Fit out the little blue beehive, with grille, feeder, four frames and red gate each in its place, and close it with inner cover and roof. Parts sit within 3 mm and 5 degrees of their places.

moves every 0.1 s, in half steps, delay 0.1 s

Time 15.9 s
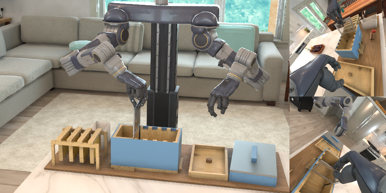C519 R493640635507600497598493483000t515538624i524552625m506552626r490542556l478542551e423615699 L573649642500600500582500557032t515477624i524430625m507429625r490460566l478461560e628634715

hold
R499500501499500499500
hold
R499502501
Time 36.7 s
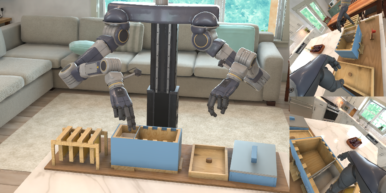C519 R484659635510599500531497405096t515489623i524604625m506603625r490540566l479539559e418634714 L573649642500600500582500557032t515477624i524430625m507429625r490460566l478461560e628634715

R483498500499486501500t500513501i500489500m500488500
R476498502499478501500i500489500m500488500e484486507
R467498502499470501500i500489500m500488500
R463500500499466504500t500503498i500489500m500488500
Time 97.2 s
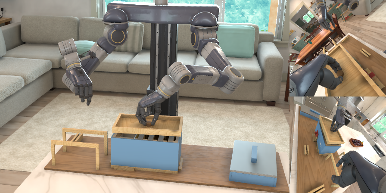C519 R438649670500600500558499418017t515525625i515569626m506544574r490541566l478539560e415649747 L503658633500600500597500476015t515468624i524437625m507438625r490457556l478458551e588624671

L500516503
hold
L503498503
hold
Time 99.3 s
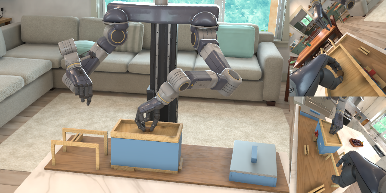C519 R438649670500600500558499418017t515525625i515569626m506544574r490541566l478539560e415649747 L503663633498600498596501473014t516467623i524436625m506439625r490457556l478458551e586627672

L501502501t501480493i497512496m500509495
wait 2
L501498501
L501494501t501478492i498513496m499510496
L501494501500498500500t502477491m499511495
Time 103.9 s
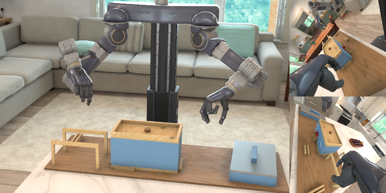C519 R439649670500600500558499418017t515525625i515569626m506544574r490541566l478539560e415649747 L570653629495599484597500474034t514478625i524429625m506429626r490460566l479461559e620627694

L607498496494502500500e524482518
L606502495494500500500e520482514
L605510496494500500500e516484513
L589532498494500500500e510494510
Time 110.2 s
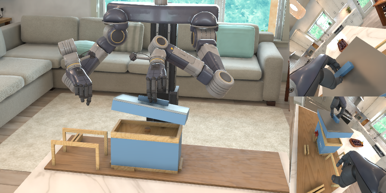C519 R438649670501600500558499418017t515525625i515569626m506544574r490541566l478539560e415649747 L508636639507596475515524596014t515467624i523438625m505438625r490457556l478458551e578629671

L503500503
hold
hold
hold
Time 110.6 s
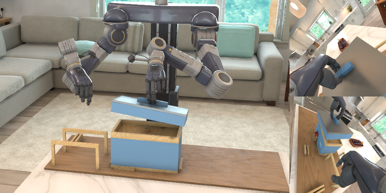C519 R438649670500600500558499418017t515525625i515569626m506544574r490541566l478539560e415649747 L507637640508596475514524596014t514467624i523438625m505438625r490457556l478458551e577629672

hold
hold
L503498503
hold
hold
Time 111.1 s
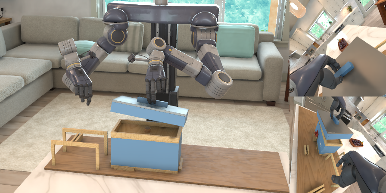C519 R438649670501600500558499418017t515525625i515569626m506544574r490541566l478539560e415649747 L507637639508596475514524596014t514467624i523438625m505438625r490457556l478458551e577630672

L503496503
hold
L503498503499498501500
L503502500497496503500
L503512500496496501500
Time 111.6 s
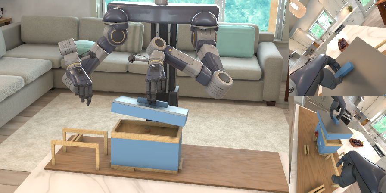C519 R438649670501600500558499418017t515525625i515569626m506544574r490541566l478539560e415649747 L508637639507596474514524596014t514467624i523438625m505438625r490457556l478458551e577630672

L503522503
L501528501
L499530499
L494526494
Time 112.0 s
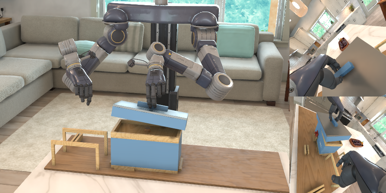C519 R438649670501600500558499418017t515525625i515569626m506544574r490541566l478539560e415649747 L508642639507596473512526596014t514467624i523438625m505438625r490457556l478458551e578633674

L489516492501500499500
L486510492503500494500
L486512494503500489500e479486487
L486516497503500486500e477484486
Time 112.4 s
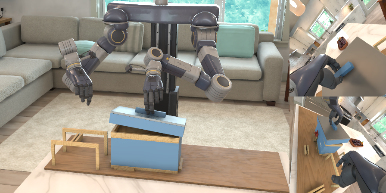C519 R438649670500600500558499418017t515525625i515569626m506544574r490541566l478539560e415649747 L505647637509596474512525596014t514467624i523438625m505438625r490457556l478458551e577634674

L487518499504500484500
L490516496508500486500
L496514490517502491500
L500512486521502496500
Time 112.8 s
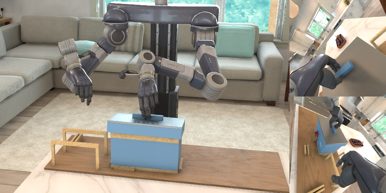C519 R438649670501600500558499418017t515525625i515569626m506544574r490541566l478539560e415649747 L503652636520595478515519597014t514467624i523438625m505438625r490457556l478458551e571631672

L503512486523500497500
L503510491517500497500
L501506499
L503502503
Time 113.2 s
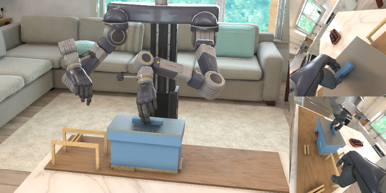C519 R438649670500600500558499418017t515525625i515569626m506544574r490541566l478539560e415649747 L502655633524597493516503599014t514467624i523438625m505438625r490457556l478458551e569630671

L504500504
Lt502476490
hold
hold
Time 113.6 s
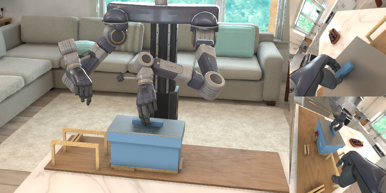C519 R438649670501600500558499418017t515525625i515569626m506544574r490541566l478539560e415649747 L503656633524597493516503599014t514467624i523438625m505438625r490457556l478458551e569631672

L501500504501498499500
L501504504t503474490i498514495
hold
L503500503499500499500
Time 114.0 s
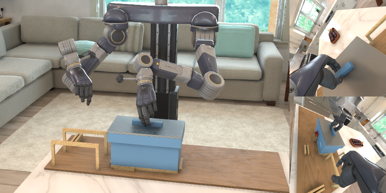C519 R438649670501600500558499418017t515525625i515569626m506544574r490541566l478539560e415649747 L502657633524597494515502599014t515467624i523438625m505438625r490457556l478458551e569631672

L503500503
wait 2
L503500503t501487496i499507498m500507497
Lt500501500i500501500m500501500
Lt500501500i500499500m500499500
Lt500502500i500497500m500497500
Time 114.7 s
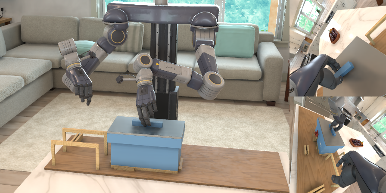C519 R438649670501600500558499418017t515525625i515569626m506544574r490541566l478539560e415649747 L502657633525597494515503599016t515468624i523438625m505437625r490457556l478458551e569631672

Lt500503500i500496500m500496500
Lt500508500i500492500m500492500r500501502l500501501
Li500491500m500494500r500500504l500501503
Li500492500m501497500r500501504
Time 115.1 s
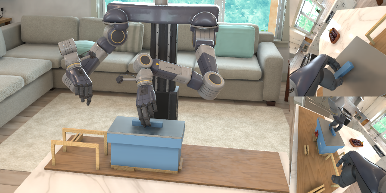C519 R438649670501600500558499418017t515525625i515569626m506544574r490541566l478539560e415649747 L503657634525597494515502599025t514473624i523433625m505432625r490457557l478459551e569631672

Li500497500l501501506
Li500501500r500503504
Lr500502504l500500503
Ll500500502
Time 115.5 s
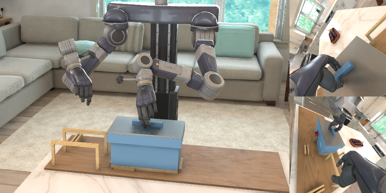C519 R438649670501600500558499418017t515525625i515569626m506544574r490541566l478539560e415649747 L503657634525597494515502599035t514478624i523426625m506429625r490459562l478460557e569631672

L501496501t501500500r500500502
L503494500r500500502
L504490501i500501500
L503484503l501501500
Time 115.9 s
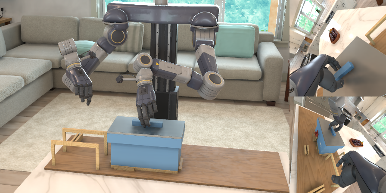C519 R438649670501600500558499418017t515525625i515569626m506544574r490541566l478539560e415649747 L502657633525597494515502599034t515478624i523428625m506429625r490460565l478460559e569631672

L503472503
L501458501
L509450508501502501500t500506500i500495500m500494500e504474487
L523452520503506506500
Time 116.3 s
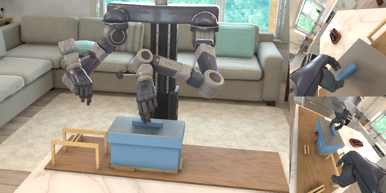C519 R438649670501600500558499418017t515525625i515569626m506544574r490541566l478539560e415649747 L503651633525597494515503599034t515478624i523429625m506429625r490460566l479461559e568628670

L543456534504512510500t500504500
L563464550506518514500
L577468562507520518500
L580470564507520518500e585530536
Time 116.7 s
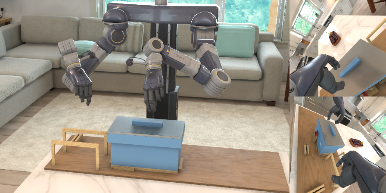C519 R438649670501600500558499418017t515525625i515569626m506544574r490541566l478539560e415649747 L510642640518598495523501597044t515483624i523424625m506423625r490460566l479461559e577629671

L574472559506520517500e589508532
L564476552507520516500e594488530
L548480542507516513500e581482526
L533486529506510508500e558480521
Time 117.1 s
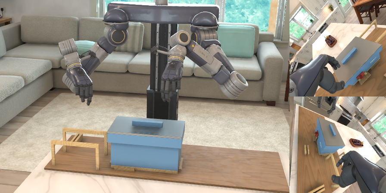C519 R439649670501600500558499418017t515525625i515569626m506544574r490541566l478539560e415649747 L526636653504600497538501593044t515483624i523424625m506423625r490460566l479461559e596631678

L520492517e537484511
L509496508501502501500e517490506
hold
hold
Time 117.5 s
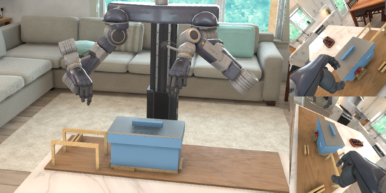C519 R438649670500600500558499418017t515525625i515569626m506544574r490541566l478539560e415649747 L530634657500600500542500591044t515483624i523424625m506423625r490460566l479461559e605628681

hold
hold
hold
hold
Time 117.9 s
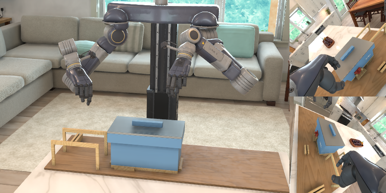C519 R438649670500600500558499418017t515525625i515569626m506544574r490541566l478539560e415649747 L530634657500600500542500591044t515483624i523424625m506423625r490460566l479461559e605628681

hold
hold
hold
hold
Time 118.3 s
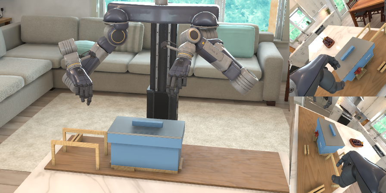C519 R438649670500600500558499418017t515525625i515569626m506544574r490541566l478539560e415649747 L530634657500600500542500591044t515483624i523424625m506423625r490460566l479461559e605628681

done
